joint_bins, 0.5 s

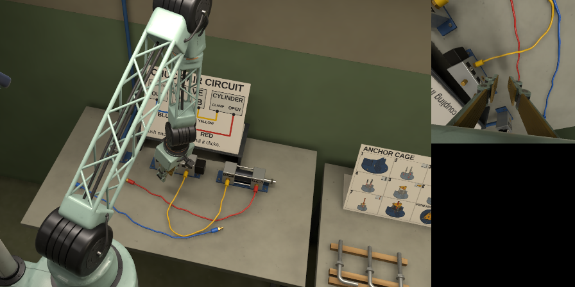R joints 16 50 137 -50 -19 -25, 569 -67 107, 15 22 -97, -85 53 -1, 30. Torso joints 347. Base. Camera -427 -402 1563, 63 9 -77, 21 -98 5

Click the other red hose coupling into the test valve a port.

87 132 128 128 131 109 44 128 128 128 128
